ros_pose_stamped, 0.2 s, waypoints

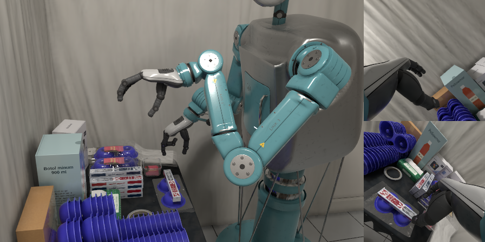R 387 -126 161, 0 0 -100, 100 3 0, 39, tips 15 10 125, 15 84 126, 7 44 74. L 541 92 432, 53 0 -85, -85 1 -53, 80, tips 15 1 124, 21 -94 126, 4 -95 125. Camera 610 962 755, -20 -90 -39, -98 20 5
right_pose: {position: {x: 0.3874, y: -0.1260, z: 0.1606}, orientation: {x: -0.696, y: -0.718, z: -0.001, w: 0.002}}
right_gripper: {position: 0.0391}
right_thumb: {thumb_x: 0.0151, thumb_y: 0.0097, thumb_z: 0.1245}
right_index: {index_x: 0.0147, index_y: 0.0840, index_z: 0.1256}
right_middle: {middle_x: 0.0066, middle_y: 0.0436, middle_z: 0.0739}
left_pose: {position: {x: 0.5414, y: 0.0921, z: 0.4317}, orientation: {x: -0.677, y: 0.683, z: -0.194, w: 0.195}}
left_gripper: {position: 0.0802}
left_thumb: {thumb_x: 0.0151, thumb_y: 0.0008, thumb_z: 0.1241}
left_index: {index_x: 0.0209, index_y: -0.0943, index_z: 0.1255}
left_middle: {middle_x: 0.0042, middle_y: -0.0945, middle_z: 0.1253}

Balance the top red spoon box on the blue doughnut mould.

finished: true
